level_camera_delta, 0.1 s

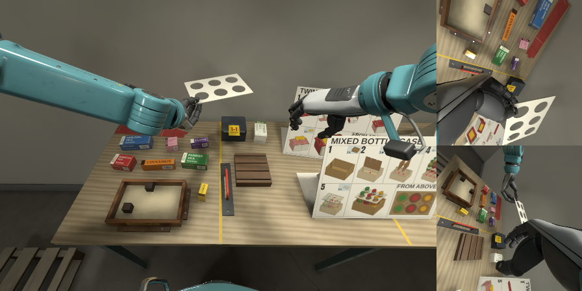R 212 280 307, 16 94 30, -79 -6 61, 41, tips 15 19 125, 24 75 126, 7 75 125. L -64 304 445, 39 1 92, 0 -100 1, 0, tips 15 -39 124, 24 -52 125, 7 -52 125. Base. Head 0 48. Camera 649, 0 74 67, 100 0 0

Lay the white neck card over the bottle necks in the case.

R501500500500500500501t500500500i500500499m500500500 L501500500500500500500t500490496i499504499m499505498 B495457500 E500500
